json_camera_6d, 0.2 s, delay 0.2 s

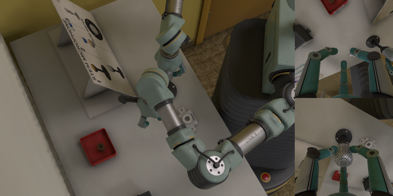R 70 -89 1722, -1 41 91, 33 86 -38, 37, tips 0 -27 146, 22 12 145, -24 13 146. L 13 60 1583, -1 42 91, -42 -83 37, 37, tips 0 27 147, 23 -13 146, -23 -13 147. Base. Camera 1687, 1 -41 -91
{"right": {"position": [0.070, -0.089, 1.722], "rotation": [0.945, -0.293, 0.142, 0.326, 0.864, -0.384], "gripper": 0.037, "thumb": [0.000, -0.027, 0.146], "index": [0.022, 0.012, 0.145], "middle": [-0.024, 0.013, 0.146]}, "left": {"position": [0.013, 0.060, 1.583], "rotation": [-0.909, 0.376, -0.183, -0.418, -0.828, 0.374], "gripper": 0.037, "thumb": [0.000, 0.027, 0.147], "index": [0.023, -0.013, 0.146], "middle": [-0.023, -0.013, 0.147]}, "base": [0.000, 0.000, 0.000]}

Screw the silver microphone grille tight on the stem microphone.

{"right": {"position": [0.070, -0.088, 1.722], "rotation": [0.978, 0.195, -0.075, -0.209, 0.891, -0.404], "gripper": 0.040, "thumb": [0.000, -0.029, 0.147], "index": [0.024, 0.013, 0.145], "middle": [-0.026, 0.014, 0.146]}, "left": {"position": [0.013, 0.060, 1.583], "rotation": [-0.909, 0.376, -0.182, -0.418, -0.828, 0.373], "gripper": 0.037, "thumb": [0.000, 0.026, 0.146], "index": [0.023, -0.014, 0.146], "middle": [-0.023, -0.013, 0.147]}, "base": [0.000, 0.000, 0.000]}
